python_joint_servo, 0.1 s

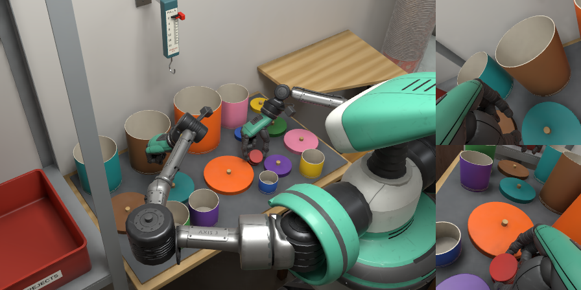R joints 59 38 -61 82 98 -70 -32, 484 -85 46, -30 11 -95, 36 93 -1, 25, tips 15 19 124, 16 73 126, 6 44 70, -10 40 62, -21 40 56. L joints 87 54 -86 109 51 -82 79, 539 217 144, 0 -1 -100, -93 -37 0, 11, tips 15 -28 124, 15 -65 126, 6 -43 74, -10 -40 66, -22 -39 59. Torso joints 314. Base. Camera -295 696 1111, 57 -46 -68, -61 -79 3
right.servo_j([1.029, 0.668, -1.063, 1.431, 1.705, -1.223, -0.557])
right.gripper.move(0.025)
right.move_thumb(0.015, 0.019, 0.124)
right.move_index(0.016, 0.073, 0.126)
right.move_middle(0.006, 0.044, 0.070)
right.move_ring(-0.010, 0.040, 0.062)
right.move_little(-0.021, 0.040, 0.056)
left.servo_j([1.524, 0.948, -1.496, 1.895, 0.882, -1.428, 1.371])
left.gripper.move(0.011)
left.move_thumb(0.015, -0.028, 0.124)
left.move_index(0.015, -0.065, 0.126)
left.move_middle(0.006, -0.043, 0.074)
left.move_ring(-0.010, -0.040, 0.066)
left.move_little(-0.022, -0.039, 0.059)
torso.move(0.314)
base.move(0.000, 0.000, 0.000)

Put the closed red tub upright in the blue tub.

right.servo_j([1.013, 0.724, -1.077, 1.567, 1.607, -1.145, -0.510])
right.gripper.move(0.010)
right.move_thumb(0.016, 0.031, 0.123)
right.move_index(0.017, 0.061, 0.123)
right.move_middle(0.006, 0.044, 0.067)
right.move_ring(-0.010, 0.041, 0.059)
right.move_little(-0.021, 0.040, 0.054)
left.move_middle(0.007, -0.043, 0.074)
left.move_ring(-0.010, -0.040, 0.065)
left.move_little(-0.021, -0.039, 0.059)
